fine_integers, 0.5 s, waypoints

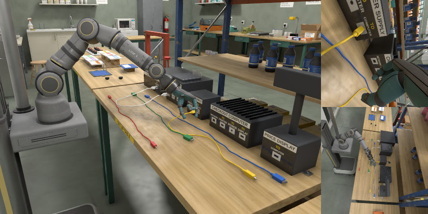R 535 -317 65, -9 -53 -84, 97 -22 3, 22, tips 12 15 104, 13 64 106, 5 37 62. Base. Camera 24 -1089 444, 41 84 -35, 90 -44 0
53493,-31748,6542,21225,16738,-5857,2240,1239,1515,10441,1271,6366,10550,518,3664,6225,0,0,0

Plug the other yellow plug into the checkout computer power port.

52509,-34392,5812,15996,17148,-7480,2193,1209,1482,10408,1283,6313,10493,517,3661,6177,0,-181,0
